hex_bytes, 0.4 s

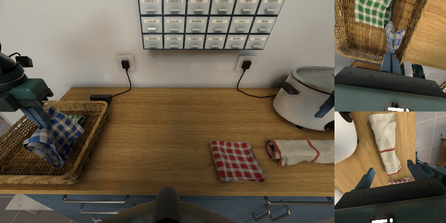R 479 303 273, 0 100 0, -1 0 -100, 90. L -336 278 266, 0 100 1, 100 0 2, 2. Base. Head 0 42. Camera 1358, 0 67 74, 100 0 0

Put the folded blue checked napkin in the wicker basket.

8008008008008008002DE7FE7A29327967F87FDFF8800800800800800
